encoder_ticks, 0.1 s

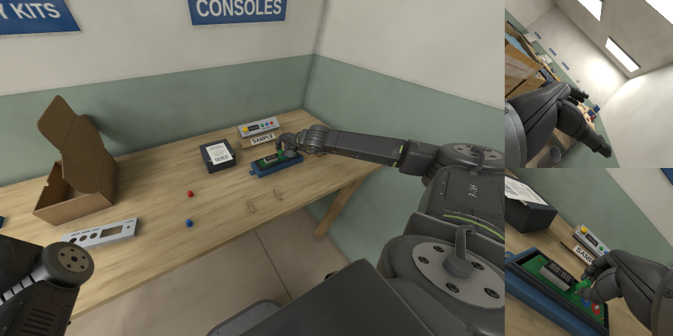R joints 71 78 -84 108 -135 36 -130, 561 -367 868, 27 2 -96, 96 3 27, 10, tips 13 27 104, 20 50 105, 5 50 105, -9 35 48, -18 34 44. L joints 58 8 20 131 -60 -71 73, 363 504 1298, 70 70 14, 72 -68 -17, 81, tips 13 10 103, 18 -89 104, 3 -89 105, -11 -90 102, -24 -88 86. Torso joints 635. Base. Head -25 45. Camera 127 -35 1308, 64 -30 -71, -42 -91 0
2860,2938,1093,3275,509,2463,574,10,13,27,104,20,50,105,5,50,105,-9,35,48,-18,34,44,2710,2143,2271,3540,1360,1246,2882,81,13,10,103,18,-89,104,3,-89,105,-11,-90,102,-24,-88,86,635,0,0,2048,1764,2561

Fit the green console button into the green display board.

2852,2938,1091,3277,495,2458,585,0,14,34,102,19,46,104,5,47,104,-9,35,48,-18,34,44,2710,2143,2271,3540,1360,1246,2882,81,13,10,103,18,-89,104,3,-89,105,-11,-90,102,-24,-88,86,635,0,0,2048,1766,2560
